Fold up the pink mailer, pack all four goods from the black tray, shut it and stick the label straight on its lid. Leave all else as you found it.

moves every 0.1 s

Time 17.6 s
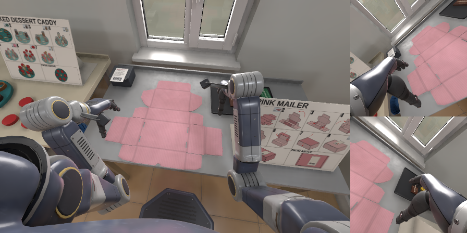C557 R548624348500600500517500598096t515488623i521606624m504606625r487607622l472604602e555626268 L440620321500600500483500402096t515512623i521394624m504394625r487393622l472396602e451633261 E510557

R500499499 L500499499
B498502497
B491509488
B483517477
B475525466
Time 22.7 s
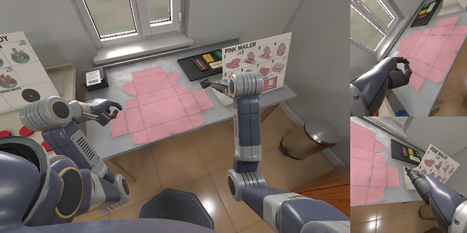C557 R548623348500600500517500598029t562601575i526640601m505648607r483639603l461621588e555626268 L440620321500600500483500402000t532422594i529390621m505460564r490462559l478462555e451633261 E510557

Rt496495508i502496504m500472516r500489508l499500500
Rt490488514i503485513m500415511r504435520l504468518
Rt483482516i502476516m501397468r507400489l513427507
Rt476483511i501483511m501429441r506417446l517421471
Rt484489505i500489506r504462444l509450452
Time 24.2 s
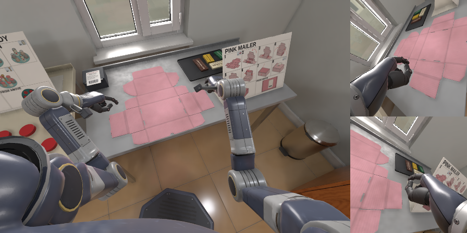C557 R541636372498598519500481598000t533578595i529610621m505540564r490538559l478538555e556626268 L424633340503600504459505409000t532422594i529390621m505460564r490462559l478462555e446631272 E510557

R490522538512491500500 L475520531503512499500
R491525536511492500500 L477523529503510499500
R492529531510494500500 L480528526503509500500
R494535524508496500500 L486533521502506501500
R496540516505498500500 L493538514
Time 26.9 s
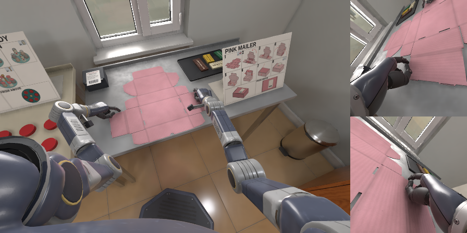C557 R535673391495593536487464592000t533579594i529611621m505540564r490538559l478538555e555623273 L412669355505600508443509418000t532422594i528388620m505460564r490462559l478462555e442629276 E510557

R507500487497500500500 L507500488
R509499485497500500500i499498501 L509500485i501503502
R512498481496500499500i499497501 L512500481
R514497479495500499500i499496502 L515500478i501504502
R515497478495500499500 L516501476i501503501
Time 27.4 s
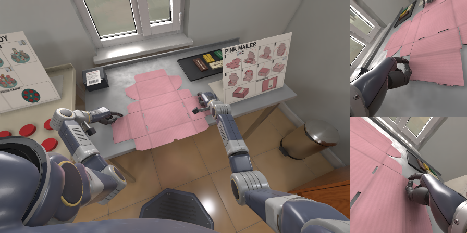C557 R541672381496596529487471595000t533578594i529612621m505540564r490538559l478538555e558627266 L417669346505600508443509418000t532422594i528388621m505460564r490462559l478462555e446632268 E510557

R515498477495500499500i499495502 L516501476
R515498477495500500500 L516501477
R515498477495500500500 L516501477i501504501
R514498478495500499500 L516501476
R514498479495500499500i500495502 L515501477i502505502
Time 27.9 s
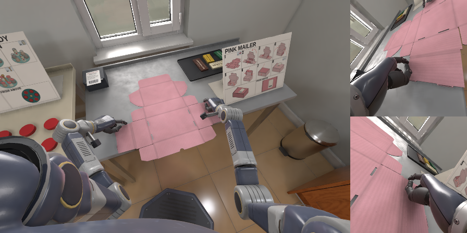C557 R549671369497598521486479597000t533578594i529611621m505540564r490538559l478538555e560630256 L425669334505600508443509418000t532422594i528389621m505460564r490462559l478462555e452634255 E510557

R513498480495500499500 L514501479i502505502
R511499484 L512501483
R508495489 L509496488i501505502
R504478496 L505480496
R498465497 L507467504499502500500
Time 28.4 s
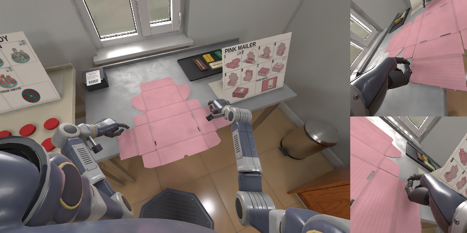C557 R553664363498598518486482597000t533578594i529606623m505540564r490538559l478538555e560632252 L430663329505600508443509418000t532422594i530394623m505460564r490462559l478462555e455634248 E510557

R491467485501498500500i500502499 L521473507499505500500i499498499
R485477471502496501500i500503499 L535485507499508501500i499497498
R481489462503496501500i500503499 L541493507499509502500i499497498
R479497459504496501500i500502499 L543497508499509501500i500498499
R478500459504495501500 L544499509499510501500
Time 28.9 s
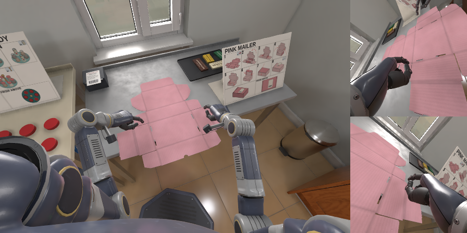C557 R543656345495597523480476595000t533578595i529609622m505540564r490538559l478538555e557634238 L450657334503600505431506428000t532422594i529390621m505460564r490462559l478462555e453634249 E510557

R479500459503495501500 L543500509499510501500
R479500459503495501500 L543500509499509501500
R478500459504495501500 L544499509499509501500
R478500459504495501500 L543499508499509501500
R479500459503495501500 L543499508499509501500
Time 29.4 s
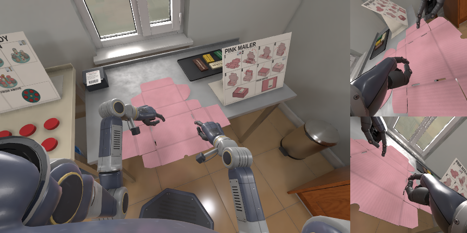C557 R531656323491595529471469591000t533578595i529610621m505540564r490538559l478538555e553631212 L474657339501600501419502442000t532422594i529390621m505460564r490462559l478462555e452634254 E510557

R479500459503495501500 L543499509499509501500
R481500464503496501500 L538499507499508501500
R490499480502498501500 L521499503500505501500
R497499494
hold
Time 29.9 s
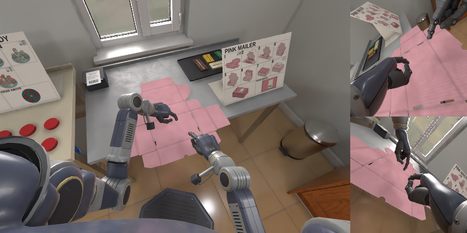C557 R525655311488594533468465588000t533578595i529610621m505540564r490538559l478538555e552624196 L487657342499600500413499450000t532422594i529390621m505460564r490462559l478462555e452633262 E510557

hold
hold
hold
R500500499 L499500499
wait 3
Rt500497504i499500500
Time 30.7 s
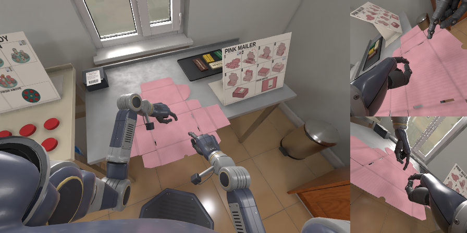C557 R525656311488594532468466588000t533578595i529610621m505540564r490538559l478538555e552624196 L486657342500600500413500450000t532422594i529390621m505460564r490462559l478462555e452633262 E510557

Rt498479520i495499501m500501502r500500501
Rt492451530i490497502m501501505r500501503l500500501
Rt487427525i491496503m501503508l501501503
Rt486437511i492496502m501502507r500502505
Rt489457498i495498501m500502505l501501503
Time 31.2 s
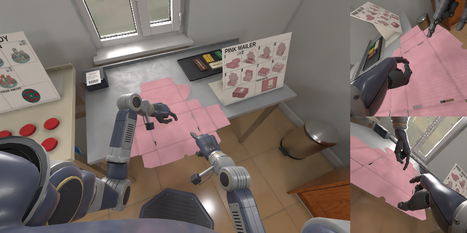C557 R525656311488594532468466588051t521509628i518607624m506542572r490539562l479538557e552624196 L486657342500600500413500450000t532422594i529390621m505460564r490462559l478462555e452633262 E510557

Rt494479495r500501503l500501503
Rl500500501
Rt499496499r500501501l500500501
hold
hold
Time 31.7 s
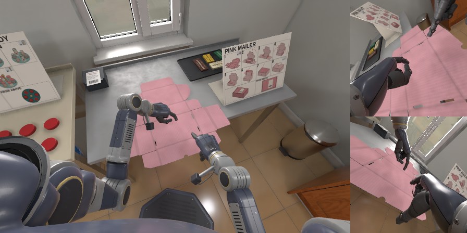C557 R525656311488594532468466588071t515488623i515604624m506543574r490540566l479539559e552624196 L486657342500600500413500450000t532422594i529390621m505460564r490462559l478462555e452633262 E510557

hold
R499504498501500501500t500505501i500495501 L499504499
R499509497503500501500t500511501i500488501 L499508498
R499511496503500501500t500512501i500488501 L499509497
R499511496503500501500t500511498i500492498 L499508498
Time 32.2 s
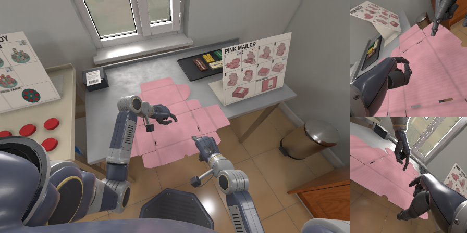C557 R525659310487593535468463587055t515498624i515592626m506543574r490541566l479539560e553623194 L486660342500600500413500450000t532422594i529390621m505460564r490462559l478462555e452634260 E510557

R499510497503500501500t500511493i500492489 L499508499
R499510497503500501500t500512486i500490485 L499509498
R500510499t501514494i500493500r500500499l500500499 L499509497
R500510500502500500500t500500499i500500498r499500500l501500500 L499509498
R500510500t500499495i500500495 L498509498
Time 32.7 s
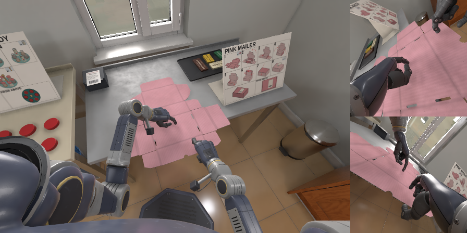C557 R524665310486591539469458585032t516515616i515581619m506543574r490540565l479539559e557622193 L485665341500600500413500450000t532422594i529390621m505460564r490462559l478462555e452634258 E510557

R499510500501500501500t500506496i501492497m500500499r500500499l500500499 L498508498
R500510500502500501500t499499497i500501497m500500501r500500501l500501500 L498508498
R499510502t500502500i501497498m500501500r501500500 L497510497
R495505512t500508499i501491495m500500498r500500498l500501498 L498510497499500501500
R492499521499500500500t500500499i500501500m500501500r500499500l500499500 Li499502501
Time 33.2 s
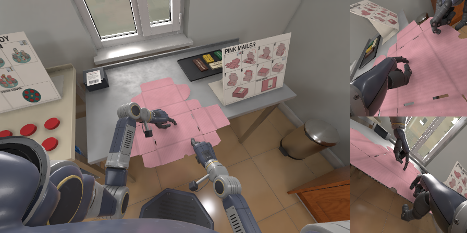C557 R523670313485590541469456584027t515518611i516575611m506544573r490540565l479540559e558624197 L484667341502600502413503450000t532422594i529386619m505460564r490462559l478462555e452634257 E510557

R492489519493500498500t500496498i499506500m500500501r500500501l500499501 Li499503502
R495480512487500496500t500493498i499508500
R499476510487500495500t500496498 Li499504502
R498476512490500496500 Li499507503
R496476515495501498500
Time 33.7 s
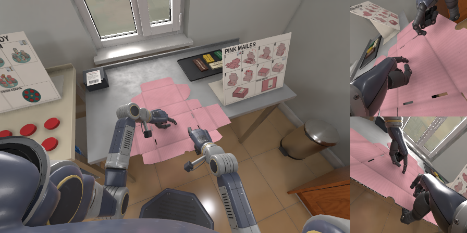C557 R521661320491597524467474591037t515510610i515580611m506544574r490540566l478539560e552630210 L485667341504600502414504450000t532422594i529384619m505460564r490462559l478462555e452634256 E510557

R494477518
R491480522t501503498 Li499509504
R490485526 Li499510504
R489491528t502504498 Li500511505
R488496528 Li500512505
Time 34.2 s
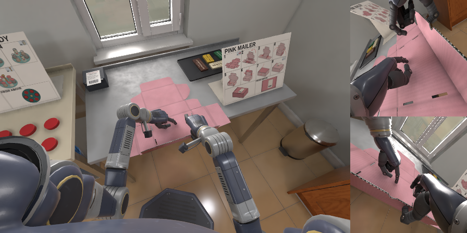C557 R516652332492597523467476591036t516511609i515580611m506544574r490540566l478539560e556634228 L484668341503600502414504450000t532422594i528385619m505460564r490462559l478462555e451634256 E510557

R489502527t501504499 Li500514505
R490506525 Li500514505
R493506517 Li500515505
R497503506
R504496486 Li499515505
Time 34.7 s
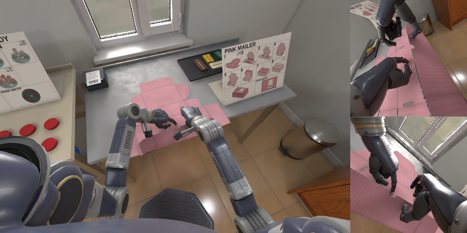C557 R512654342492597523467476591033t517514608i515580611m506544574r490540566l478539560e559634240 L485668341503600502414504450000t532422594i529386620m505460564r490462559l478462555e451634256 E510557

R510487470t499502500 Li499516505
R513481471t499501501
R510477484t499500501 Li499517505
R500479508501500501500t499500501 Li500516505
R492484527502500501500t499499501 Li500517505
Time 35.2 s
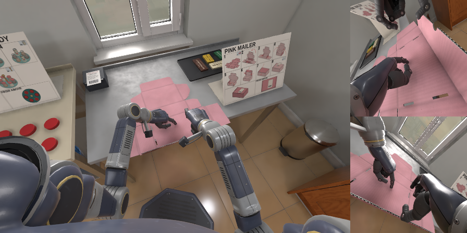C557 R516644335491596525468474591032t516515609i515580611m506544574r490540566l478539560e557634234 L485667342503600502414504449000t532422594i529387620m505460564r490462559l478462555e451634256 E510557

R492491521502499500500
Rt500499500 Li499517505
Li498518505
hold
Li499519505
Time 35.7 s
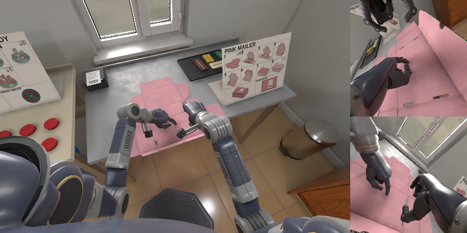C557 R514642340491596526467472590033t515514609i515580611m506544574r490540566l478539560e558634240 L485667341503600502414504449000t532422594i529388621m505460564r490462559l478462555e451634256 E510557

hold
R499500500 Li499520505
hold
R499500500 Li499520505
hold
Li499520504
hold
Rt500499501i500501502m500500501 Li498520505
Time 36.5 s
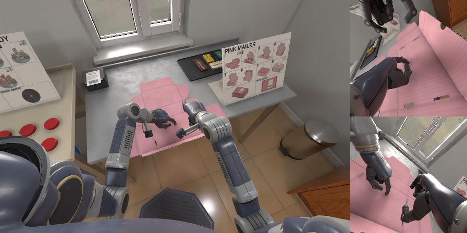C557 R514642340491596526467472590034t515514609i515580611m506544574r490540566l478539560e559634240 L485667341504600502414504449000t532422594i529391621m505460564r490462559l478462555e451634256 E510557

Rt501495507i501507508m499501511 Li498521504
Rt502488513i503516513m499514535 Li498519505
Rt500481512i506521510m499537546 Li498521505
Rt498481506i506513505m501557536
Rt501487501i505507501m501548515 Li498520505
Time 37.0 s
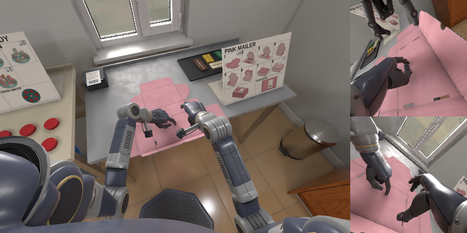C557 R514642340491596526467472590090t515492624i521603624m505589626r490540566l478539560e558634241 L485667341504600502414504450000t532422594i529391621m505460564r490462559l478462555e451634256 E510557

Rt500494500i503503500m501527502
Rm501510499 Li498519505
hold
Rt499499500m500501500
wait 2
R495502497501500501500t500509501i500496501m500496500 L497488498497500504500
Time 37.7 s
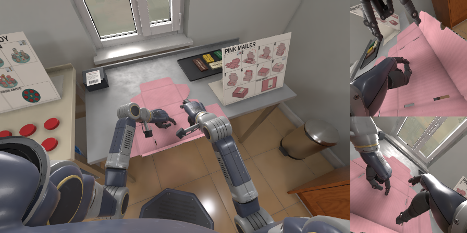C557 R514642340491596526467472590096t515488623i523606624m506606625r490540566l478539560e559634241 L485667341504600502414504450000t532422594i529391622m505460564r490462559l478462555e451634256 E510557

R491504495503499501500t500514501i500488501m500488500 L494469500498499504500
R491506495t500515501i500487501m500488500 L480468504501499501500i500502500
R493509495502499501500t500506500i500489500m500488500 L462478503502501498500i501489498
R495511495t500505500i500496500m500495500 L453487502502501496500i501486497
R496511495501500500500i500496500m500495500 L451491502502501495500i501489497
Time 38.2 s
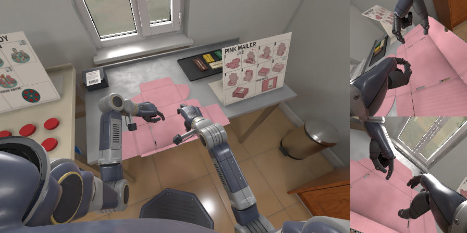C557 R510646338488595529466468589072t515503624i523590626m506591625r490540566l478539560e558634235 L470655342505600504414507449000t532422594i528398624m505460564r490462559l478462555e451634260 E510557

R496511495501500500500t500507500i500499500m500498500 L451492503502501495500i501492497
R496511495t500501500i500498500m500498500 L451493503502501496500
R497511495501500500500 L452493503503501496500
R497511495 L452493503503501496500
R497511495501500501500 L452496505502502496500
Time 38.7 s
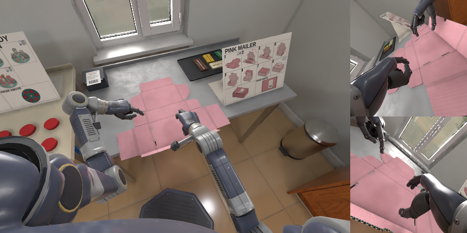C557 R508653336489594531466467588067t515506624i523588626m506588625r490540566l478539560e557634230 L443651344515598509414517452000t532422594i529390621m505460564r490462559l478462555e447632270 E510557

R497511496 L454502510502503496500
R497512496 L459511518502505496500
R497511496501500500500 L466517522502506497500
R499510497 L481515515501504499500
R500508498 L495511505500502500500
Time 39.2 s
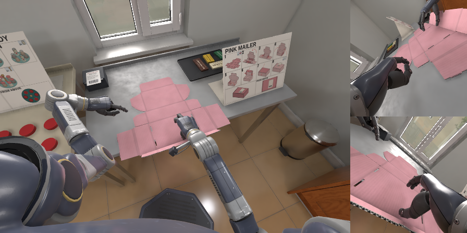C557 R507659334488594532466466588067t515506624i523588626m506588625r490540566l478539560e557634226 L424656353523597510412525460000t532422594i529390621m505460564r490462559l478462555e435625284 E510557

R501507498 L502509500501501500500
R501507499 L503508500
R501507499501500500500 L502509501500500499500
R501507498503500501500 L502509501500501499500
R502508497506500503500 L501509501501501499500
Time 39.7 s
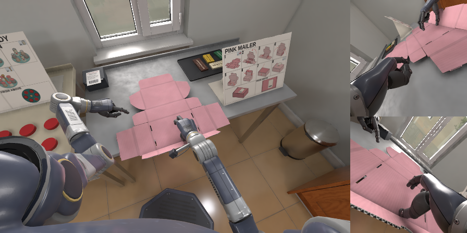C557 R507663334487593534466464587068t515506624i523588626m506588625r490540566l478539560e557634224 L424662354525596510412527461000t532422594i529390621m505460564r490462559l478462555e435625284 E510557

R502506496510500504500 L501508501501501499500
R502503497508500503500
hold
Rt499499500
L501500500
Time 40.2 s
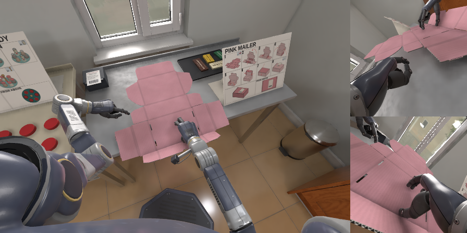C557 R507664333484589542468455583067t515506624i523588626m506588625r490540566l478539560e556633219 L424664354526596511412528462000t532422594i529390621m505460564r490462559l478462555e434624285 E510557

hold
L503500500
L512504502502502495500
L522508506505503489500
Rt499498501 L526509508506501487500
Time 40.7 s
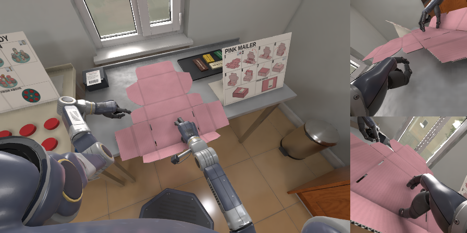C557 R507664333483589542468455583067t515506624i523588626m506588625r490540566l478539560e556633219 L430666356534593513413536466000t532422594i529390621m505460564r490462559l478462555e435624286 E510557

L527508509505500487500
Rt499498500 L528507509505501487500
L528506509505501487500
L528506510505501488500
R500501499499500500500 L526505509505501489500
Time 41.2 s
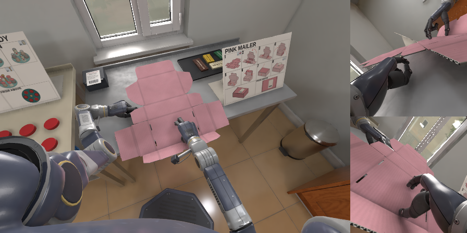C557 R507664333483589542468455583068t515506625i523588626m506588625r490540566l478539560e556633219 L446670362556580521425559472000t532422594i529390621m505460564r490462559l478462555e437623289 E510557

R498502498496500498500 L516502506
R497504498492501497500 L506500501501500498500
R497503499490501496500 L501497500
R499501500490500496500 L500497499500501499500
R499501501490500496500 L500498500
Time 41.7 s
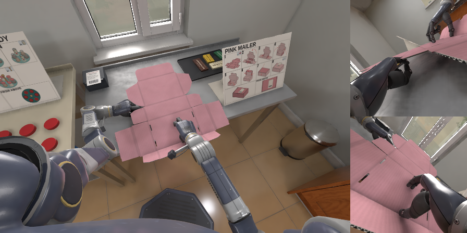C557 R506665333489595529466469589069t514505624i523588626m506589625r490540566l478539560e557634226 L450670364561576522429565474000t532422594i529391621m505460564r490462559l478462555e437621291 E510557

R499501501489500496500t501502500i500499500m500498500 L501497500
R499501501489500496500t501508500i500497500m500496500r500500497l501501498
R499502501489500496500t501501500i501500500m500499500r499500500l501500500 L501497499501501500500i500498499
R499504501488500496500r500500501 L501497500
R499505501488500496500m501502501l500500501e506497531 L501497500500501500500i500497499
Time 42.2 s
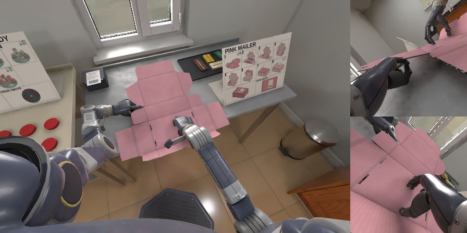C557 R505664334496599512465488593065t515507625i523587625m506587625r490540566l479539559e559634240 L450670365561576522428565475000t532422594i528392622m505460564r490462559l478462555e436621292 E510557

R499506501488500496500i501502500 L501497501
R500508500487499495500t500499500 L500497501500501499500
R499510500486499495500m500503501 L500496501i501496498
R499512499487500495500i501503501 Li501495498
R500512497490500497500m500503501
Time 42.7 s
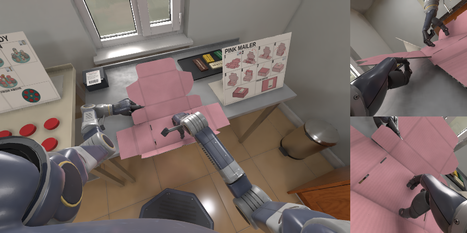C557 R505663335503600494465506594066t515506625i523587625m506587625r490540566l479539560e560631255 L451669365562576521428566476000t532422594i529393623m505460564r490462559l478462555e436620293 E510557

R500512496m500503501 Li500493497
R500511495496499498500m500503501
R500511495 Li500493497
Li500493497
R500512495 L502496500500501499500i500493497
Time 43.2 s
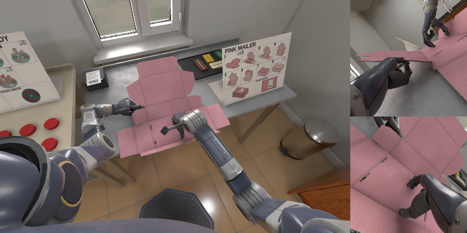C557 R505663336503600492465508593068t515506625i523589626m506588625r490540566l479539560e560631256 L450669365562576521428566476000t532422594i529392622m505460564r490462559l478462555e436620293 E510557

R500514495i502501500 L504492501500503499500i500493497
R500515495 L506489498500505499500
L507486489499505501500i500492496
R499514493i502499500 L508485481499505503500
L509485477498505504500
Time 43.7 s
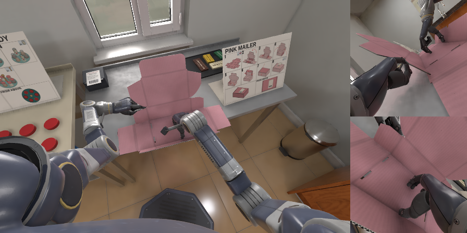C557 R506664336503600494466507594069t515506625i523590625m506589625r490540566l479539560e560631256 L453664361562577517425564482000t532422594i528392622m505460564r490462559l478462555e439623290 E510557

Ri502498500 L510488475498505505500
Rm501501501 L510491474498503507500i503491496
L509493477497502507500
Ri503499501 L508495485498501505500i504491496
Ri502500501 L503501497499501502500
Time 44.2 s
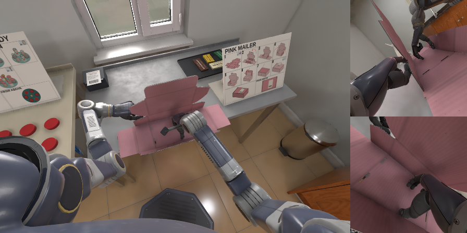C557 R505664336503600493466507594067t515506625i524588625m507587625r490540566l479539560e560631256 L456659350554583512419555483000t532422594i528385619m505460564r490462559l478462555e445629279 E510557

L497505512500501496500t501499500
L494508522501499492500i503500500
Rm500503502 L493509525501497493500i502502501
L488507515500496497500i502503502
L480504497499493505500i501504502
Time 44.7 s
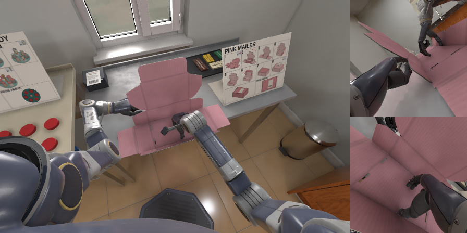C557 R505664336503600493465507594066t515506625i524587625m507587625r490540566l479539560e560631256 L453662359562577515425563481000t533421594i530385619m505460564r490462559l478462555e440624289 E510557

Ri501501500m499505501 L473502484498491510500i501502501
L472500480497491511500i500503501
Ri500501500 L474499479496491511500
Rm499505502 L480496478496490511500i500502501
Ri501501501 L491492476496489509500i500502500
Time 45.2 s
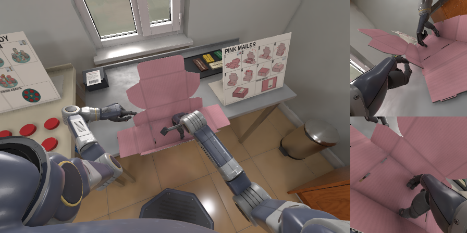C557 R505664336503600493465507593067t515506625i523588625m506587625r490540566l479539560e560631256 L438662349541589519419546463000t533421594i530389621m505460564r490462559l478462555e443630276 E510557

Rm500505502 L506488475496488508500
L518485476496488507500i500501500
L526484479496488506500i500501500
L531487486496488506500
Rm500505501 L534490494496488506500i501500500
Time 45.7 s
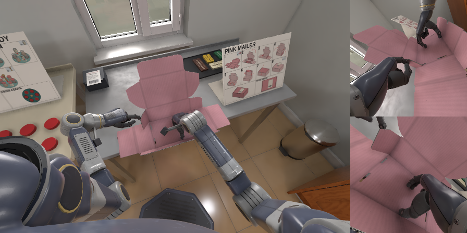C557 R505664336503600493465507593067t515506625i523588626m506588625r490540566l479539560e560631256 L447655338524595519426531441000t533421594i528393622m505460564r490462559l478462555e453634254 E510557

L533494502497491504500i501498500
Ri502501500m500505501 L530501512498496502500i501497500
L516503511i501498500
L491499496i501498499
Ri501501500 L472496487502500498500
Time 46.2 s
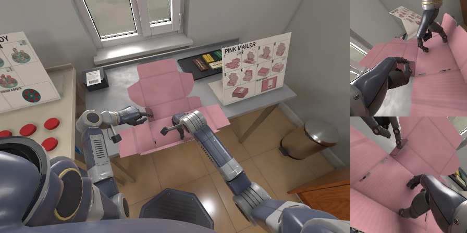C557 R505664336503600493465507593067t515506625i524588626m506588625r490540566l479539560e560631256 L456654339518597517430525433000t533421594i529390622m505460564r490462559l478462555e453634248 E510557

L467498492503500496500t500501500
R499504495497501499500t500504500i500496500m500497501 L469501496504500496500i500499500
R496486494503502501500m500495500 L470502493504501496500i499500500
R495467491510502504500t500511500i500489500m500488500 L471502487503501496500
R497457486515501505500t500511500i500488500m500488500 L472500482503500497500
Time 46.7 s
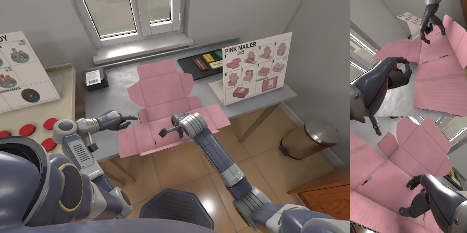C557 R504657333500600501468499595057t515511625i524583626m506583625r490540566l479539560e560632251 L440654333526594524432535436000t533422594i529390621m505460564r490462559l478462555e454634251 E510557

R500457479517500506500t500510500i500488500m500488500 L475497479503498497500
R503458476517500506500t500509500i500494500m500495500 L479494477503495497500
R504466480514500505500t500503500i500496500m500495500 L485495481502495498500
R503483489507500502500t500503500 L493497490
R501496497502500500500t500503499i500496499m500497499r500500499
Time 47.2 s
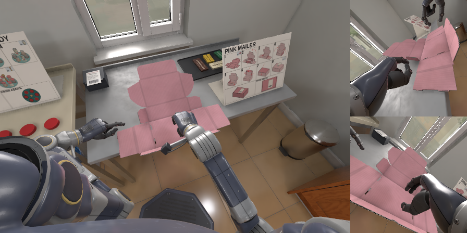C557 R504639325491596526469473591034t515522625i524571626m506571626r490540566l479539560e558634234 L430652325528591530437541434000t533422594i529390621m505460564r490462559l478462555e455634252 E510557

Rt500502500i500499500m500499500r499500500
hold
hold
hold
R501500498
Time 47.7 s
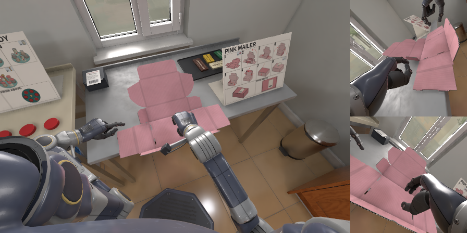C557 R504639325491596526469472591031t515524625i524570626m506570626r490540566l479539560e558634233 L430652325528591530437541434000t533422594i529390621m505460564r490462559l478462555e455634251 E510557

R501500498 L501500499
hold
hold
R504504483504500502500
R508509468507500503500
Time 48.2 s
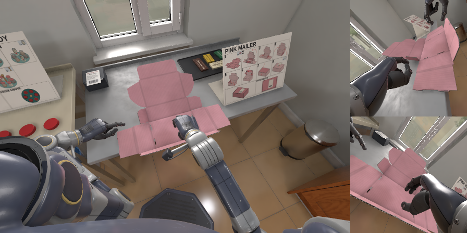C557 R505640320489595530470469590031t515524625i524570626m506570626r490540566l479539560e557634226 L430652324528591529437541434000t533422594i529390621m505460564r490462559l478462555e455634250 E510557

R510511463509500503500
R509512466508500502500t500501500i500499500m500499500
R505520482506500501500
R501527499504500501500
R498524506t500506499i499497499m500497499r500500499l500500499
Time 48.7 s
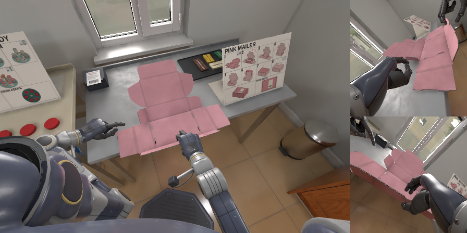C557 R508651311486591540471458586029t515525625i524569626m506569626r490540566l479539560e554625198 L430652325528591530437541434000t533422594i529390621m505460564r490462559l478462555e455634251 E510557

R498516507t500501500i500499500m500499500r501500500l501500500
R498512507t500505499i500497499m500497499r500500499l500500499
R498511505t500499500i500499500m500499500r500500501l500500501
R499507503
hold
